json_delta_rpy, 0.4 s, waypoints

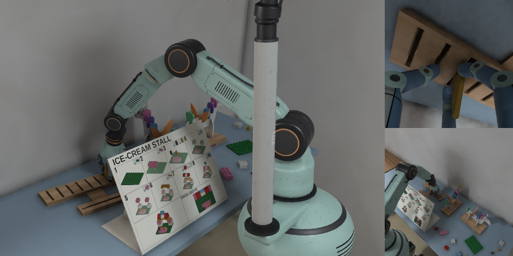R 594 153 38, 24 -5 -97, 18 98 -1, 28, tips 0 -21 147, 20 11 147, -19 11 147. Base. Camera -544 1040 900, 59 -69 -42, -74 -67 6

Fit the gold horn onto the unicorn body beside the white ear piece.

{"arm": {"position": {"x": 0.0, "y": 0.0, "z": -2.0}, "rotation": {"roll": 0.0, "pitch": -0.3, "yaw": 0.0}, "grip": 0.12, "thumb": {"thumb_x": 0.0, "thumb_y": 5.8, "thumb_z": -1.5}, "index": {"index_x": -5.9, "index_y": -2.9, "index_z": -1.8}, "middle": {"middle_x": 6.2, "middle_y": -3.3, "middle_z": -2.1}}, "base": {"forward": 0.1, "left": 0.3, "turn_left": 0.0}}
